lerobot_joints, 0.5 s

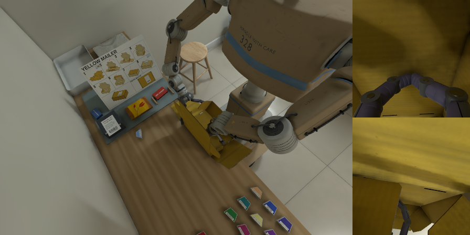R joints 39 39 -81 78 -35 16 -77, 308 -124 20, -2 77 -64, -99 -12 -10, 126, tips 0 -102 126, 0 102 129. L joints 71 1 -120 76 -38 -8 -18, 330 4 17, 0 -31 -95, 100 -1 1, 0, tips 0 6 144, 0 -4 145. Torso joints 619. Base. Camera 615 285 950, -19 -44 -88, -81 57 -11
{"right_j1.pos": 39.0, "right_j2.pos": 39.2, "right_j3.pos": -81.3, "right_j4.pos": 77.8, "right_j5.pos": -35.1, "right_j6.pos": 16.1, "right_j7.pos": -76.9, "right_grip.pos": 100, "right_thumb_x.pos": 0.0, "right_thumb_y.pos": -101.8, "right_thumb_z.pos": 126.1, "right_index_x.pos": 0.0, "right_index_y.pos": 102.0, "right_index_z.pos": 128.8, "left_j1.pos": 70.5, "left_j2.pos": 1.0, "left_j3.pos": -119.9, "left_j4.pos": 75.5, "left_j5.pos": -38.4, "left_j6.pos": -7.5, "left_j7.pos": -17.6, "left_grip.pos": 0, "left_thumb_x.pos": 0.0, "left_thumb_y.pos": 6.0, "left_thumb_z.pos": 143.7, "left_index_x.pos": 0.0, "left_index_y.pos": -3.8, "left_index_z.pos": 144.7, "t1.pos": 619.3, "forward.pos": 0.0, "left.pos": 0.0, "turn_left.pos": 0.0}

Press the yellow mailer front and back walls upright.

{"right_j1.pos": 37.9, "right_j2.pos": 38.6, "right_j3.pos": -77.9, "right_j4.pos": 80.4, "right_j5.pos": -35.8, "right_j6.pos": 12.2, "right_j7.pos": -66.9, "right_grip.pos": 100, "right_thumb_x.pos": 0.0, "right_thumb_y.pos": -102.2, "right_thumb_z.pos": 126.0, "right_index_x.pos": 0.0, "right_index_y.pos": 101.4, "right_index_z.pos": 128.7, "left_j1.pos": 69.7, "left_j2.pos": 0.7, "left_j3.pos": -120.4, "left_j4.pos": 74.2, "left_j5.pos": -38.1, "left_j6.pos": -7.0, "left_j7.pos": -18.2, "left_grip.pos": 0, "left_thumb_x.pos": 0.0, "left_thumb_y.pos": -17.5, "left_thumb_z.pos": 129.6, "left_index_x.pos": 0.0, "left_index_y.pos": 32.1, "left_index_z.pos": 118.8, "t1.pos": 619.0, "forward.pos": 0.0, "left.pos": 0.0, "turn_left.pos": 0.0}
